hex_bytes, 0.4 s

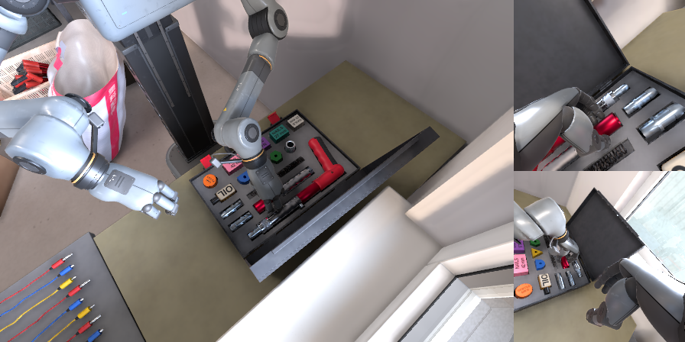R -245 523 203, 0 100 0, 95 0 -32, 40, tips 17 18 124, 26 75 125, 6 75 124, -13 40 66. L -28 723 276, -1 100 0, -57 0 82, 30, tips 16 -24 124, 26 -71 125, 6 -71 125, -13 -42 57. Base. Camera 758, -6 89 45, 100 7 0

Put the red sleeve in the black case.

8008008008008008009458008008008008008008008008008008008007CF8096E282780B7FF9B67FE8368008027E98008007E88007FD80F847800800800
